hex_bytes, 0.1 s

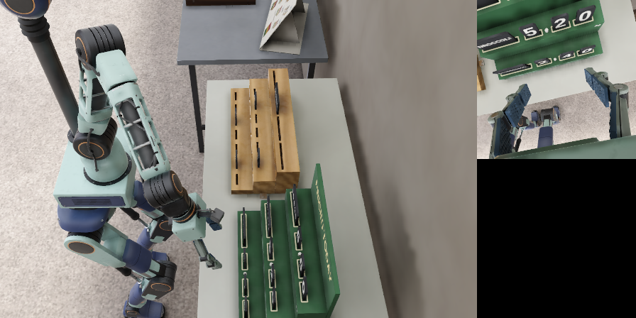R -72 1072 549, 35 94 0, 2 0 -100, 100. Base. Camera 1310, -1 79 61, 100 1 0

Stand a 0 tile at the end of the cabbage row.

done
